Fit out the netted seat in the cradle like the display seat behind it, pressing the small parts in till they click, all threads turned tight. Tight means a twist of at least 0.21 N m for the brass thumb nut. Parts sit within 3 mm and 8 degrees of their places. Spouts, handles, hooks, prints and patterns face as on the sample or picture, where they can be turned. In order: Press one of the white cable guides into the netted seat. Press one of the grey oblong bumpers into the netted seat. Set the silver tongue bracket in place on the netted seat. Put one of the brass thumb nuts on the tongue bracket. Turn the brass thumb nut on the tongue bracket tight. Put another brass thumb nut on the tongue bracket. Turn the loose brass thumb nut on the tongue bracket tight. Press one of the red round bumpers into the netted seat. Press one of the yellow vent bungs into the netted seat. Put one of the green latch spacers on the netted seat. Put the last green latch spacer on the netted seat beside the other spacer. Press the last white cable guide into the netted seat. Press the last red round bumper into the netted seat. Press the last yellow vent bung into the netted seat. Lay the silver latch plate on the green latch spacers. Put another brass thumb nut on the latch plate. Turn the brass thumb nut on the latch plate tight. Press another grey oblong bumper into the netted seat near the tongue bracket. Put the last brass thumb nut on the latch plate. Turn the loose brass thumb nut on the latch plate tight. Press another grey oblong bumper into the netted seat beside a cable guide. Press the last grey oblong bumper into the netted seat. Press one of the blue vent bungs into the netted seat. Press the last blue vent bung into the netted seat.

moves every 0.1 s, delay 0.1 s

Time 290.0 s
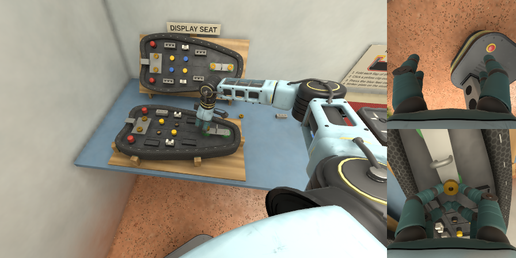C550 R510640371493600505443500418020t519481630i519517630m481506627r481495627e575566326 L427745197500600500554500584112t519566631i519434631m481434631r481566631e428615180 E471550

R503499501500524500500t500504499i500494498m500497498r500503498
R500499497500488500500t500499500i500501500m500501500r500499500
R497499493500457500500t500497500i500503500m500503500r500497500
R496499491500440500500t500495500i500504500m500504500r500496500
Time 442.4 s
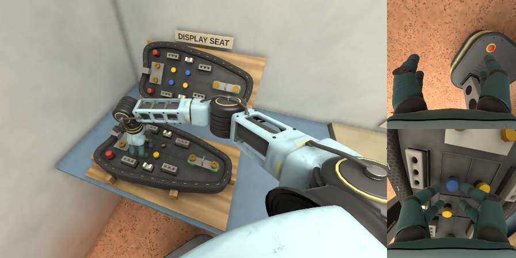C550 R448639342500600500519500598034t519475631i519525631m481525631r481476631e523575325 L427744197500600500554500584112t519566631i519434631m481434631r481566631e429615179 E471550

R546471518500521500500
R562478525500529500500
R572482529500535500500
R577484530499537500500
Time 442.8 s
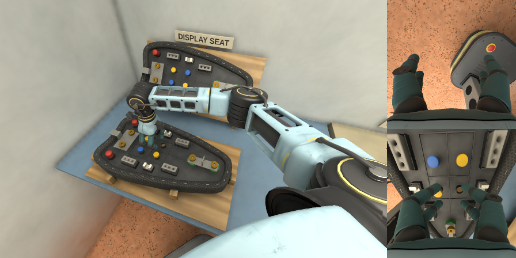C550 R465631349500600501545499589036t519474631i519526631m481526631r481474631e540573330 L427744197500600500554500584112t519566631i519434631m481434631r481566631e428615179 E471550

R578485529499538499500
R579487529499539499500
R579488528500539499500
R580488527500539499500
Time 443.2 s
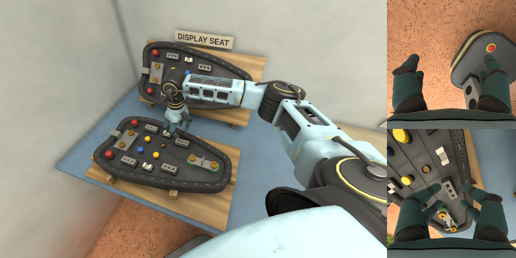C550 R490627358500600500578500562036t519474631i519526631m481526631r481474631e561570330 L427744197500600500554500584112t519566631i519434631m481434631r481566631e428615179 E471550

R581488525500539499500
R581489523499539499500
R581489521499539499500
R582489518500538499500
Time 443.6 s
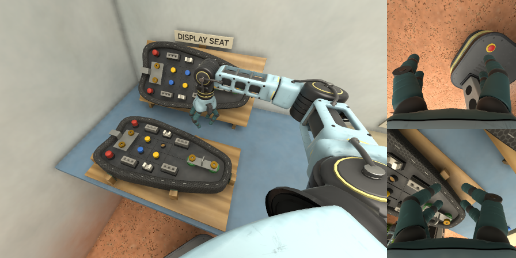C550 R515623367500600500597500523036t519474631i519526631m481526631r481474631e579567325 L427744197500600500554500584112t519566631i519434631m481434631r481566631e428615179 E471550

R582491515500538499500
R583494511500538499500
R583499507500538499500
R583504501500538500500
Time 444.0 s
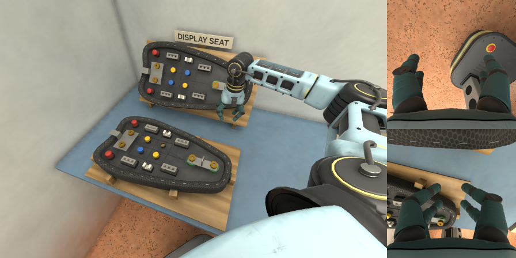C550 R542621371500600500598500480036t519474631i519526631m481526631r481474631e594562315 L427744197500600500554500584112t519566631i519434631m481434631r481566631e428615179 E471550

R582508495500538499500
R581512489500538499500
R580515482500538499500
R578517475500538499500
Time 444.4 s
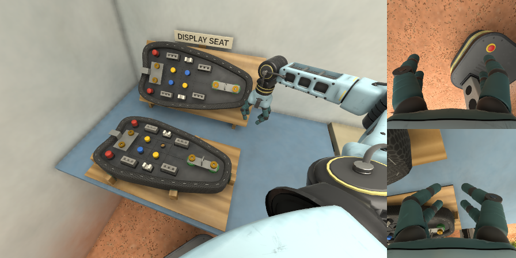C550 R569625369500600499581500441036t519474631i519526631m481526631r481474631e605555303 L427744197500600500554500584112t519566631i519434631m481434631r481566631e428615179 E471550

R575518468500538499500
R571518461500538499500e519475457
R567519455500538499500e516477456
R563519450500538500500e512477458
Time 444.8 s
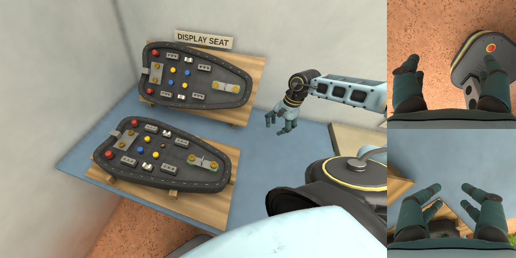C550 R593631358500600500548500413036t519474631i519526631m481526631r481474631e611547289 L427744197500600500554500584112t519566631i519434631m481434631r481566631e428615180 E471550

R560519445500539500500e509477458
R556519442500538500500
R554519439500538499500
R551519437500538499500
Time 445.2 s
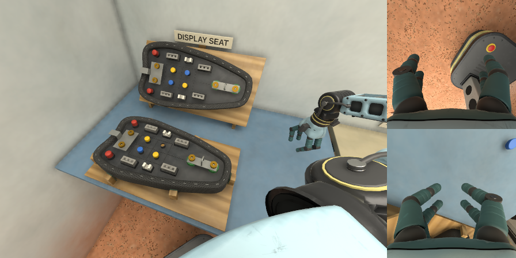C550 R612638339500600500507500400036t519474631i519526631m481526631r481474631e614540276 L427744197500600500554500584112t519566631i519434631m481434631r481566631e427615180 E471550

R549518435500538499500e500486466
R546518436499537500500e500491469
R541517440499534500500e500495473
R534518450499528500500
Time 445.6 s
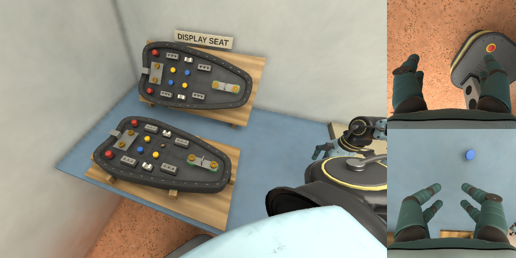C550 R627644319499600500466500406036t519474631i519526631m481526631r481474631e614536266 L427744197500600500554500584112t519566631i519434631m481434631r481566631e427615180 E471550

R523523466500519499500
R512526481
R505523492
R501517497
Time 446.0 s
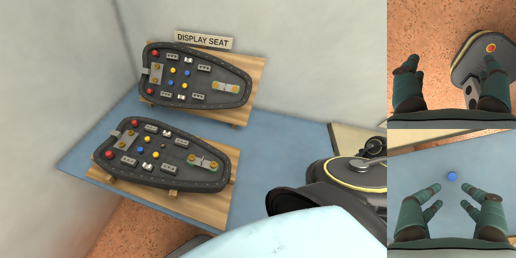C550 R633652310500600500451500413036t519474631i519526631m481526631r481474631e614539265 L427744197500600500554500584112t519566631i519434631m481434631r481566631e427615180 E471550

hold
hold
hold
hold
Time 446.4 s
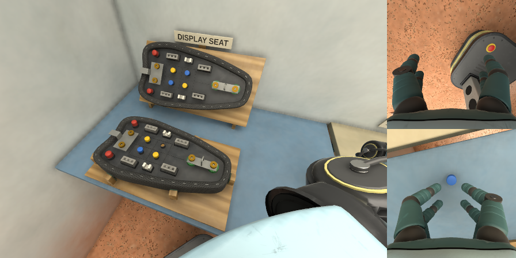C550 R634655310500600500451500413036t519474631i519526631m481526631r481474631e614540266 L427744197500600500554500584112t519566631i519434631m481434631r481566631e428615180 E471550

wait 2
R498500501
R497500501500501500500
hold
R498499500
hold
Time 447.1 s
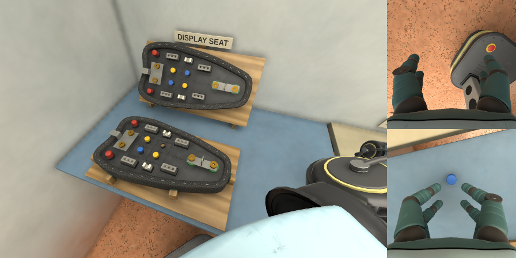C550 R633655310500600500450500413036t519474631i519526631m481526631r481474631e614540267 L427744197500600500554500584112t519566631i519434631m481434631r481566631e428615180 E471550

hold
R499503500
R499508500
R499515500
R499519500
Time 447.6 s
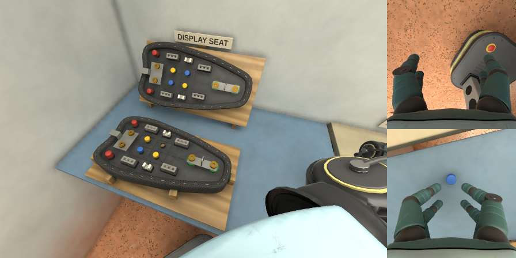C550 R633656310500600500450500414036t519474631i519526631m481526631r481474631e615540267 L427744197500600500554500584112t519566631i519434631m481434631r481566631e428615180 E471550

R499521500
R499520500
R499516500e501512508
R499512500t500506500i500494500m500494500r500506500e501510504
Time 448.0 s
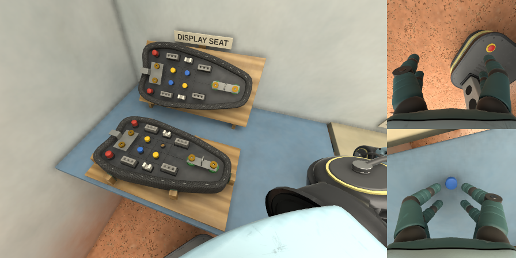C550 R633663310500600500450500414036t519474631i519526631m481526631r481474631e615545272 L427744197500600500554500584112t519566631i519434631m481434631r481566631e427615180 E471550

Rt500504499i500494499m500495499r500506499
R499503500t500517495i500474491m500475491r500525491
Rt500505500i500495500m500496500r500504500
Rt500497502i500503502m500499502r500501502
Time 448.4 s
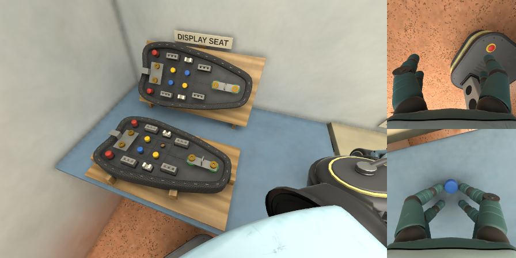C550 R633666310500600500450500413020t519481630i519517630m481518629r481483629e615546272 L426744197500600500554500584112t519566631i519434631m481434631r481566631e427615180 E471550

Rt500505499i500491497m500497500r500503500
Rt500521490i500467482m500472484r500528484
Rt500535478i500452462m500455463r500545463
Rt500535478i500454461m500463467
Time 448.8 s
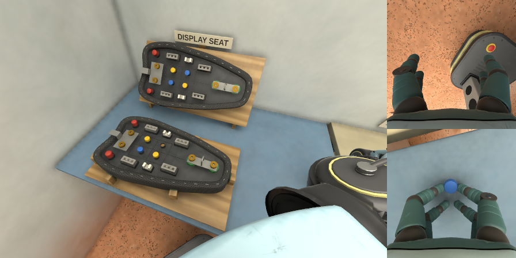C550 R633666310500600500450500413016t519483630i519515630m481505626r481495626e615547272 L427744197500600500554500584112t519566631i519434631m481434631r481566631e427615180 E471550

Rt500532481i500455464m500466472r500534471
Rt500530483i500456466m500468474r500532473
Rt500529484i500457467m500469475r500531475
Ri500458469m500469476r500530476
Rt500528485m500470477r500530477
Ri500459470
R499495500t500527486i500459471m500471478r500529478
R499488500
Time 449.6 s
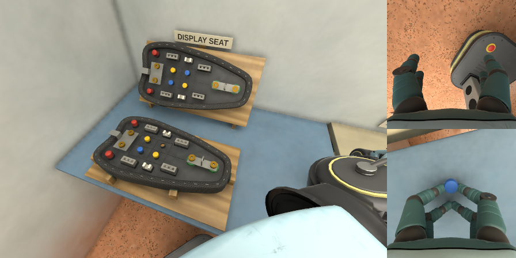C550 R633666310500600500450500414015t519484629i519515630m481505626r481495626e615547272 L427744197500600500554500584112t519566631i519434631m481434631r481566631e427615180 E471550

R495478502500498500500
R486468506500496500500i500460472m500472479r500528479
R471466515500492500500
R453471525500486500500e496482502
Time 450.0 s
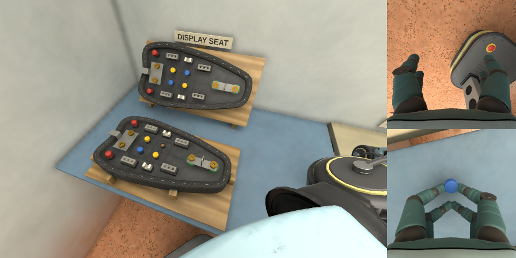C550 R630658312500600500452500412015t519484629i519515630m481505626r481495626e614540269 L426744197500600500554500584112t519566631i519434631m481434631r481566631e427615180 E471550

R438478533499481500500e496488512
R431482538499478500500t500526487m500472480e497496518
R428484540500477500500e498503521
R426485539500476501500e499510523
